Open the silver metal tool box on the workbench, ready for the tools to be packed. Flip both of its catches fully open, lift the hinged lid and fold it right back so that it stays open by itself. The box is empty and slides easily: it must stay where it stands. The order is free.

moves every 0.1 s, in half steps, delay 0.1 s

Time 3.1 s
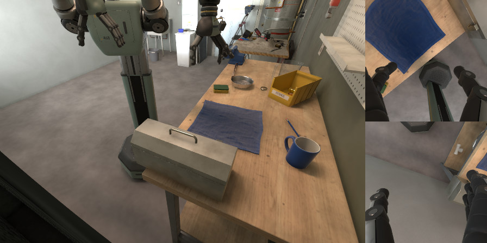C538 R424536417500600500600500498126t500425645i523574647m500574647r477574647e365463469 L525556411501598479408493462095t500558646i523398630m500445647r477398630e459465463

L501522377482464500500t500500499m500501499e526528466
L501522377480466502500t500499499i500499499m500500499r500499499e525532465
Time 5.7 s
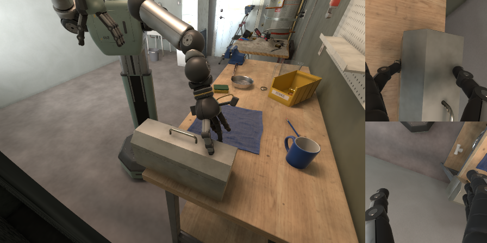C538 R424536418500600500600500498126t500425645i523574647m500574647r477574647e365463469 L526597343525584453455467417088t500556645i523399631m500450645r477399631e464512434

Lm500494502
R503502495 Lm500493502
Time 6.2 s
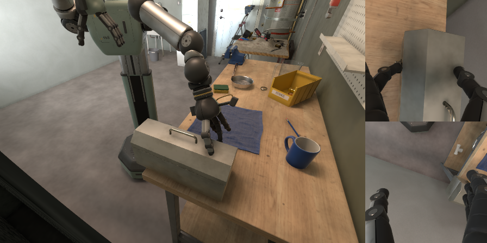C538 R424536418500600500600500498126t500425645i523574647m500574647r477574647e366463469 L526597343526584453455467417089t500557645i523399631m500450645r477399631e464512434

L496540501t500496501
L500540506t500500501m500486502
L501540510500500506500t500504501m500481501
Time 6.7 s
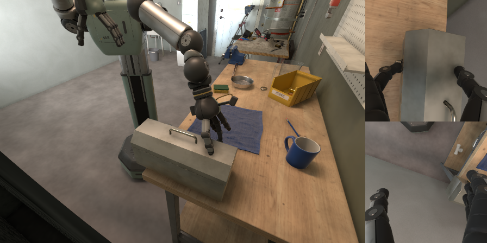C538 R423536417500600500600500498126t500425645i523574647m500574647r477574647e366463469 L526597344526585454455468416111t500564644i523399631m500436647r477399631e464512434

L504532510501502504500t500505500m500491499
L502522509m500506501
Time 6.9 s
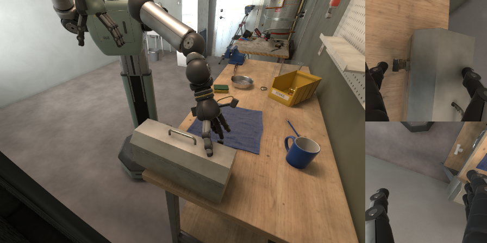C538 R424537417500600500600500498126t500425645i523574647m500574647r477574647e366463469 L527599345524585452455465417126t500575642i523399631m500424645r477399631e464512434

Lm500511501
Lt500491504m500509501
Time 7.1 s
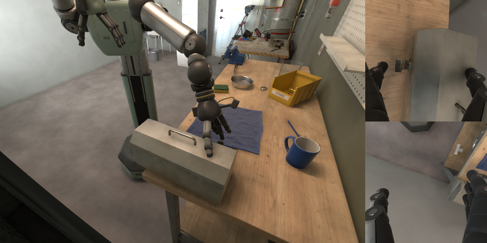C538 R424536417500600500600500498126t500425645i523574647m500574647r477574647e366463469 L527600345523584451455465418126t500578641i523399631m500432647r477399631e464512434

Lt500488505m500504500
Lt500485506
L498512507t500490506m500494500
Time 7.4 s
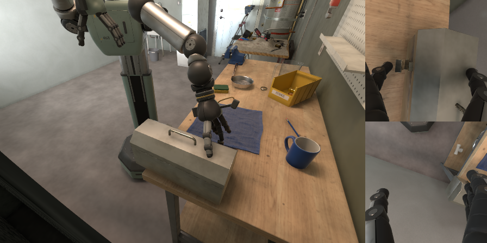C538 R424536417500600500600500498126t500425645i523574647m500574647r477574647e366463469 L527600345523584451455465418124t500577642i523399631m500436647r477399631e464512434

L498514510t500493506m500490500
L499514511t500492506
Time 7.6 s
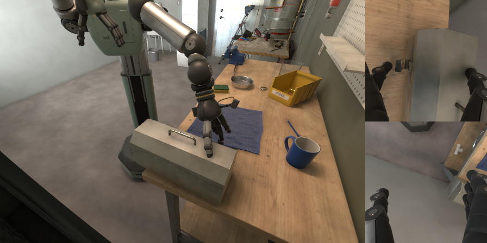C538 R424536417500600500600500498126t500425645i523574647m500574647r477574647e365463469 L527600345523584451456465418126t500579643i523399631m500430647r477399631e463512434

L501514510t500488506
L501514510t500486506
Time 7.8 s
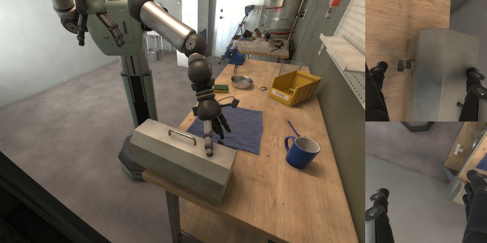C538 R424536417500600500600500498126t500425645i523574647m500574647r477574647e365463469 L528600346523584451456464418126t500580643i523399631m500426647r477399631e463512434

L502512511t500485506
L500506506503502500500t500484506
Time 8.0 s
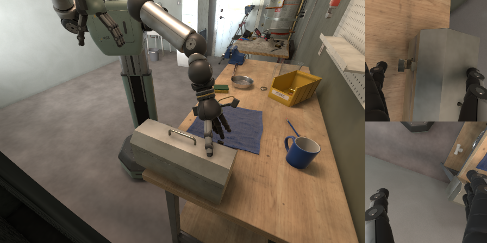C538 R424536417500600500600500498126t500425645i523574647m500574647r477574647e365463469 L528600346523584451455464418126t500580643i523399631m500426647r477399631e463512435

L496496495494506502500t500483507
L494484490494506502500
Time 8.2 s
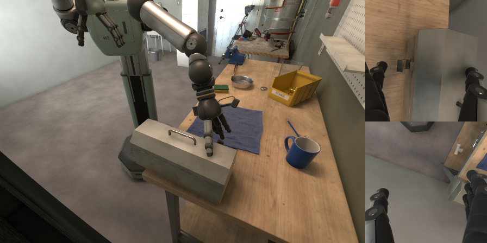C538 R424537417500600500600500498126t500425645i523574647m500574647r477574647e365463469 L527599345521583448454461420126t500575645i523399631m500426647r477399631e463511435

L495472491
L492464488506500498500t500493502
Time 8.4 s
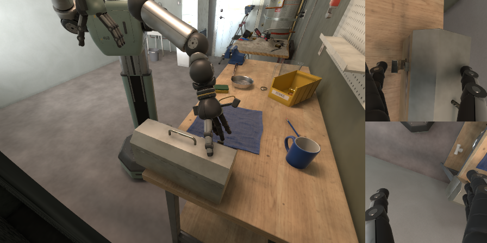C538 R424537417500600500600500498126t500425645i523574647m500574647r477574647e365463469 L527597344519583447454460421123t500567649i523399631m500426647r477399631e464510435

L482466476509500495500t500505498
L476480470509502495500t500510496
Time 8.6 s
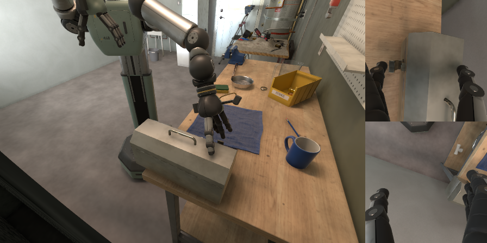C538 R424536417500600500600500498126t500425645i523574647m500574647r477574647e365463469 L526593341521584450453463420122t500565649i523399631m500426647r477399631e465509435

L476494470t500510496
L484506479500500500500
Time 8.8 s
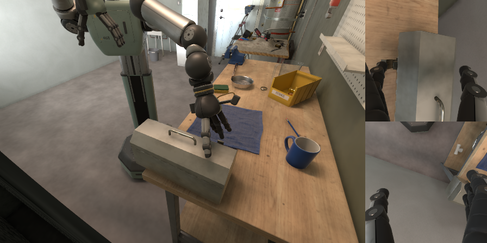C538 R424536417500600500600500498126t500425645i523574647m500574647r477574647e365463469 L523593338521585452452466419126t500572647i523399631m500426647r477399631e466511435

L495512494494498502500
L501514507490500504500t500502499
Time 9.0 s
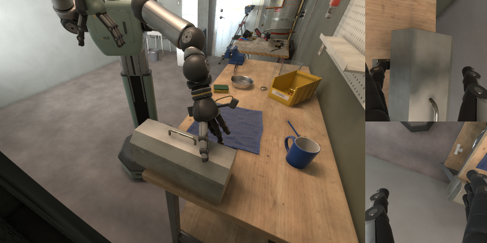C538 R424537417500600500600500498126t500425645i523574647m500574647r477574647e365463469 L523594336521584450453464419126t500574646i523399631m500426647r477399631e466512434

L503512516488500505500e500498500
L504512520486500505500
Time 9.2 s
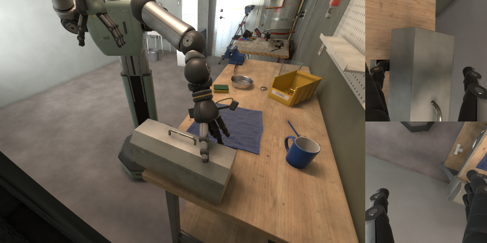C538 R424536417500600500600500498126t500425645i523574647m500574647r477574647e365463469 L523596337520582447454460421126t500575645i523399631m500426647r477399631e465511434

L506516522481498506500
L507518520480498507500e486518496
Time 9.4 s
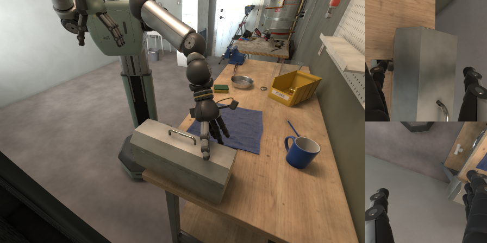C538 R424536417500600500600500498126t500425645i523574647m500574647r477574647e365463469 L524598339518579441455454424126t500575645i523399631m500426647r477399631e464511435

L510516520480498507500e486522496
L510516520478496506500e492516497
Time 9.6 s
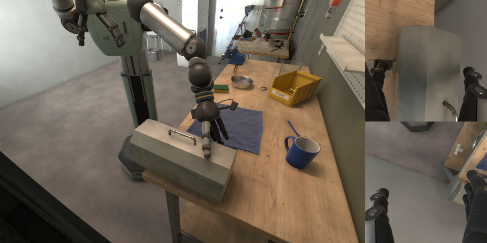C538 R424537417500600500600500498126t500425645i523574647m500574647r477574647e365463469 L525600341516575436457447427126t500575645i523399631m500426647r477399631e462513434

L507514520478496506500
L504514520481496506500m500499499
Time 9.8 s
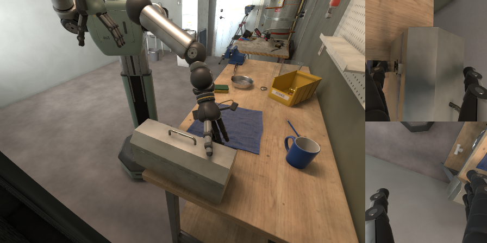C538 R424537417500600500600500498126t500425645i523574647m500574647r477574647e365463469 L526601343516570430460440431126t500575645i523399631m500427647r477399631e461513434

L505510514484498503500
L502508509489498502500
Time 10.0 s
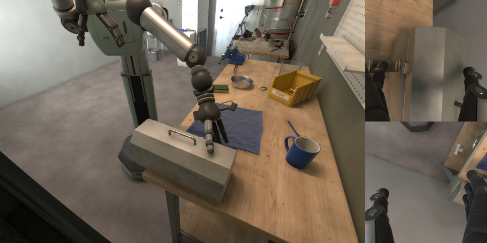C538 R424536417500600500600500498126t500425645i523574647m500574647r477574647e365463469 L527602344515565426461435434126t500575645i523399631m500428647r477399631e461514434

Lm500497499
hold
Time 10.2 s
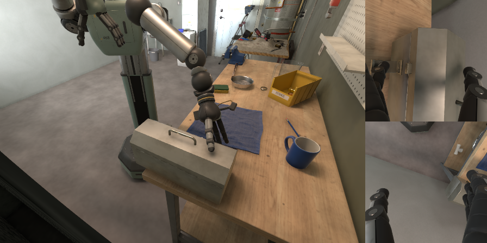C538 R424536417500600500600500498126t500425645i523574647m500574647r477574647e365463469 L527602345516564425462434436126t500575645i523399631m500429647r477399631e461514434

Lm500494498
hold
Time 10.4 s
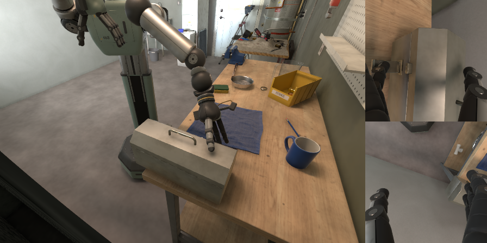C538 R424536417500600500600500498126t500425645i523574647m500574647r477574647e365463469 L527602345516564425462434435126t500575645i523399631m500430648r477399631e461514434

L497496500501502502500t500497500m500500499
L496478498507502499500t500493500m500505499
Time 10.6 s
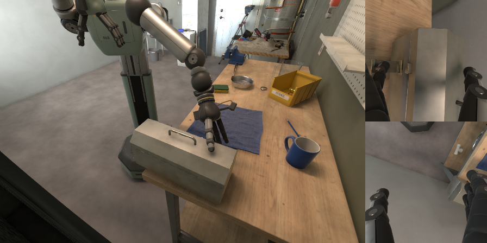C538 R424537417500600500600500498126t500425645i523574647m500574647r477574647e365463469 L527602345516565426461435435126t500575645i523399631m500429647r477399631e461514434

L483452502517506501500t500490500m500509499
L458432513528512508500t500489500m500511500
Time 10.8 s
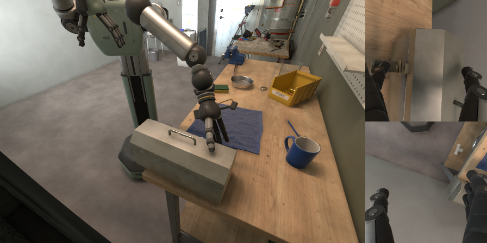C538 R425537416500600500600500498126t500425645i523574647m500574647r477574647e365463469 L526598344514570430460439432117t500569645i523399630m500434647r477399630e460511435

L430436529534518515500t500491500m500510500
L404458545538522522500t500492500m500505500e512454514
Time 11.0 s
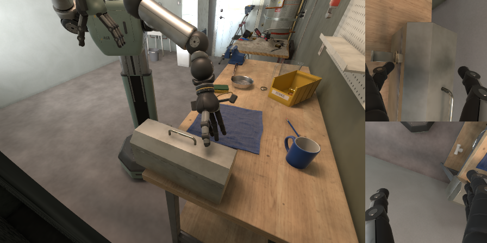C538 R424536417500600500600500498126t500425645i523574647m500574647r477574647e365463469 L519592347506579438459446427105t500563646i523399630m500441647r477399630e460505436

L392476552538524528500t500494500m500504500e518464511
L387484554539524532500t500499500i500499499m500505500r500499499e528476508
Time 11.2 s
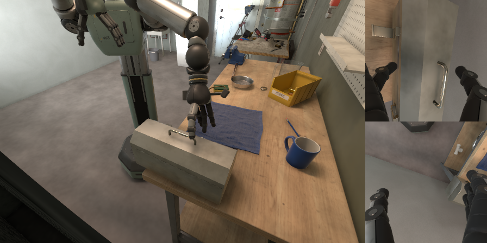C538 R424536417500600500600500498126t500425645i523574647m500574647r477574647e365463469 L507589353493586450457452423098t500559646i523399630m500443647r477399630e460500438

L390486551538524531500t500491501i500501501m500523500r500501501
L398486550536522529500t500502499i500499499m500501500r500499499
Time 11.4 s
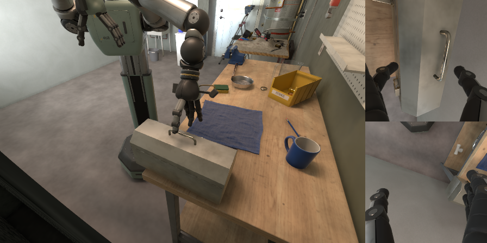C538 R424537417500600500600500498126t500425645i523574647m500574647r477574647e365463469 L495588359479591464456458421090t500558646i523399631m500450647r477399631e463498439

L416486541528518523500t500499499i500498498r500498498
L439490530520514517500t500499499m500491500
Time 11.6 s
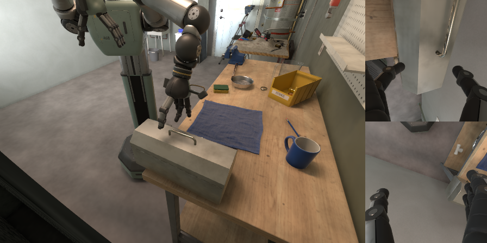C538 R424537417500600500600500498126t500425645i523574647m500574647r477574647e365463469 L485586363469592475454463419090t500557646i523400631m500450647r477400631e465498439

L462494520512508511500t500498499i500497497m500496499r500497497
hold
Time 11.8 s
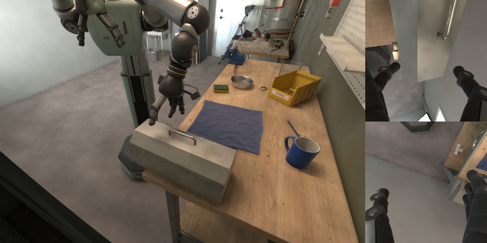C538 R424536417500600500600500498126t500425645i523574647m500574647r477574647e365463469 L481586365465592481453465419091t500556645i523400631m500447647r477400631e466498439

hold
hold
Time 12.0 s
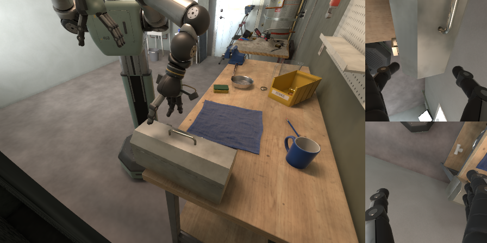C538 R424537417500600500600500498126t500425645i523574647m500574647r477574647e365463469 L481586366464592481453465419091t500555645i523400631m500446646r477400631e467498439

hold
hold
L495498504
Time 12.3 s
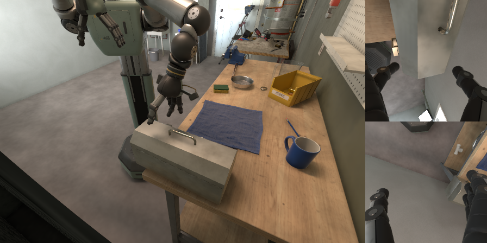C538 R424537417500600500600500498126t500425645i523574647m500574647r477574647e365463469 L481586366464591481453465419091t500555645i523400631m500446646r477400631e467498439

L494496505
L494496505
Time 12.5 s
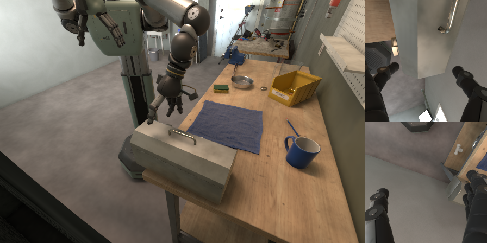C538 R424537417500600500600500498126t500425645i523574647m500574647r477574647e365463469 L481586366464591481453465419091t500555645i523400631m500446646r477400631e467498439

hold
hold
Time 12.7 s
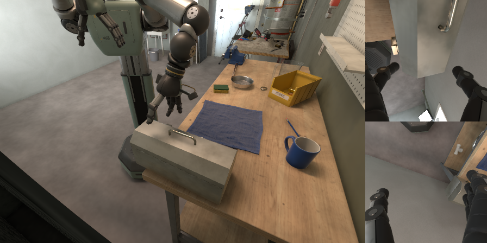C538 R424537417500600500600500498126t500425645i523574647m500574647r477574647e365463469 L480586366464591481453465419091t500555645i523400631m500446646r477400631e466498439

L498516501
L500532500
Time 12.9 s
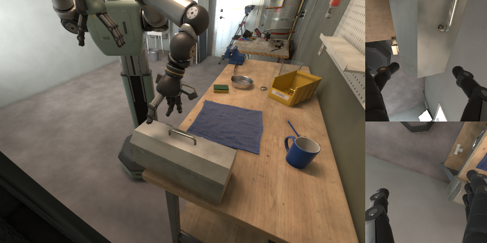C538 R424536417500600500600500498126t500425645i523574647m500574647r477574647e365463469 L480587366464591481453465419091t500555645i523400631m500446646r477400631e466499438

L500540500501498502500
L499542498
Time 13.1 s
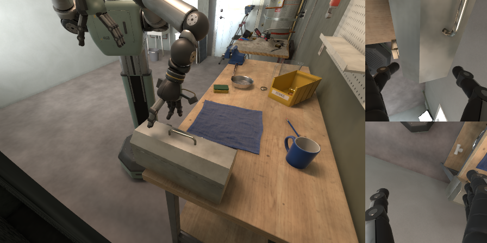C538 R424537417500600500600500498126t500425645i523574647m500574647r477574647e365463469 L481592365464591482453465419091t500555645i523400631m500446646r477400631e467502437

L497538503
L497530505
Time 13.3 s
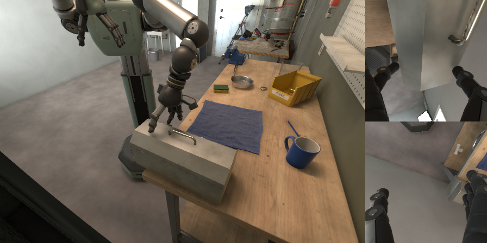C538 R424537417500600500600500498126t500425645i523574647m500574647r477574647e365463469 L481596365464591482454465418090t500555645i523400631m500447646r477400631e467504437

L497530503499500498500
L496538501m500496501
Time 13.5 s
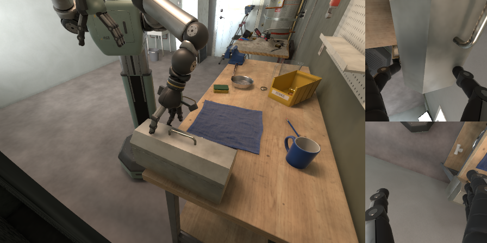C538 R424536418500600500600500498126t500425645i523574647m500574647r477574647e365463469 L481596366465592482453466418088t500556645i523400631m500450645r477400631e467505436

L496538498m500494502
Lt500498501m500492503
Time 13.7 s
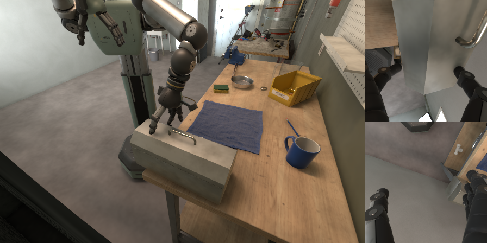C538 R424536418500600500600500498126t500425645i523574647m500574647r477574647e366463469 L481597366466592482453467418089t500558644i523400631m500452644r477400631e467505436

Lt500497501m500490503
Lt500496501m500489504
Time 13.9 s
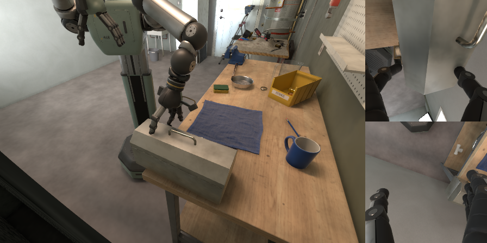C538 R424536418500600500600500498126t500425645i523574647m500574647r477574647e366463469 L481597366466592482453467418089t500558644i523400631m500452644r477400631e468506436

Lm500487503
Lt500491501m500490504
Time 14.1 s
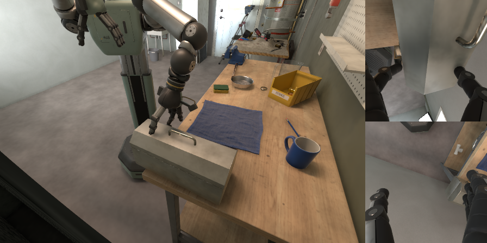C538 R424536418500600500600500498126t500425645i523574647m500574647r477574647e366463469 L481596366466592483453467418088t500558644i523400631m500452645r477400631e468506436

L497538503498500504500t500495502m500486503
L501538507t500499502m500481502
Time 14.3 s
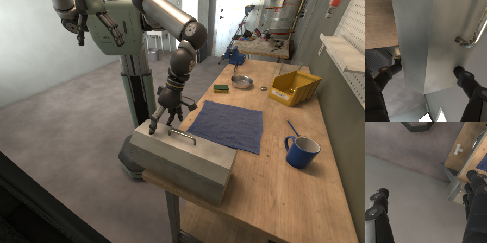C538 R424536418500600500600500498126t500425645i523574647m500574647r477574647e366463469 L481596366466593483453468418088t500557645i523400631m500452646r477400631e468506436

L501538510500500503500t500503502m500475500
L502540511t500506501m500469498
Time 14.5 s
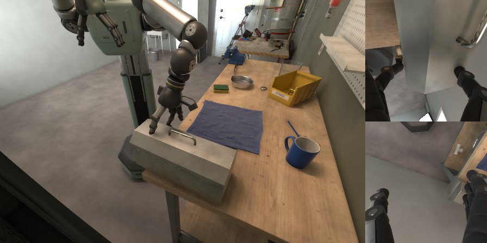C538 R424536417500600500600500498126t500425645i523574647m500574647r477574647e366463469 L481596367467593484452469418089t500560645i523400631m500453648r477400631e467505436

L502540511498500504500t500506500m500467496
L502532509500500503500t500500501m500493498
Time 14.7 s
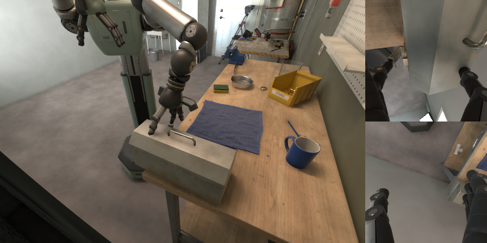C538 R424537417500600500600500498126t500425645i523574647m500574647r477574647e366463469 L482599367465592482453466419126t500573643i523400631m500425646r477400631e467506436

L501520507m500508501
Lt500490504m500512501
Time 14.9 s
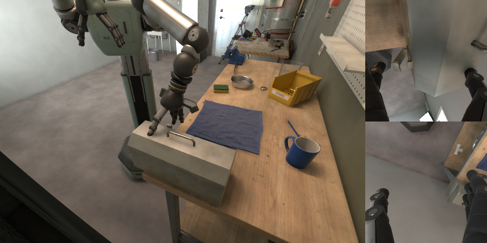C538 R424537417500600500600500498126t500425645i523574647m500574647r477574647e366463469 L482599368464591481453464419126t500577641i523400631m500427646r477400631e467506436

L498514507t500488505
Lt500485506m500504500
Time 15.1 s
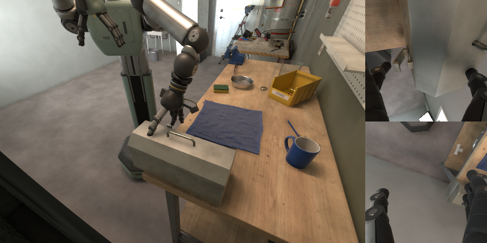C538 R424536417500600500600500498126t500425645i523574647m500574647r477574647e366463469 L482600368464591481453464419125t500578641i523400631m500435646r477400631e467506436

Lt500486506m500497500
L501512507t500488506m500493500
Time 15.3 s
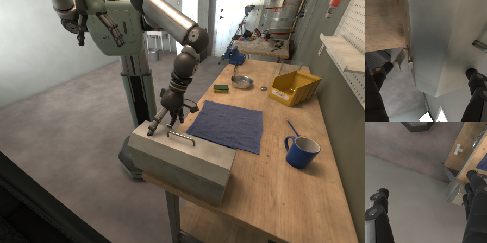C538 R424536417500600500600500498126t500425645i523574647m500574647r477574647e366463469 L482600368464591480453464419125t500578642i523400631m500435646r477400631e466505436

L502512511t500490506m500491500
L502514511t500489507
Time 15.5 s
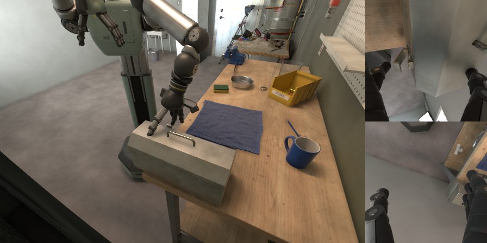C538 R424536417500600500600500498126t500425645i523574647m500574647r477574647e366463469 L482600368464591480453464419126t500579642i523400631m500429646r477400631e466505436

L502512511t500485507
L502512511t500482508
